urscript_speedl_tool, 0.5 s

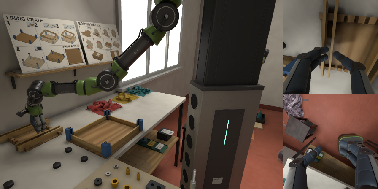R 728 304 1232, -1 100 3, 15 3 -99, 44, tips 0 -31 146, 12 30 146, -12 30 146. L -539 486 859, 7 100 -5, -85 9 51, 12, tips 0 15 145, 12 -14 146, -12 -14 146. Base. Camera 553, 1 31 95, 100 -2 0

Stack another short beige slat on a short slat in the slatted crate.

speedl(in_tool([0.000, 0.000, 0.000, 0.00, 0.00, 0.00]), a=5) # right
rq_move(166) # right
set_thumb([0.000, 0.000, 0.000]) # right
set_index([0.000, 0.000, 0.000]) # right
set_middle([0.000, 0.000, 0.000]) # right
speedl(in_tool([-0.001, 0.004, 0.035, 0.00, 0.00, 0.00]), a=5) # left
rq_move(231) # left
set_thumb([0.000, 0.000, 0.000]) # left
set_index([0.000, 0.000, 0.000]) # left
set_middle([0.000, 0.000, 0.000]) # left
set_base([0.000, 0.000, 0.000])
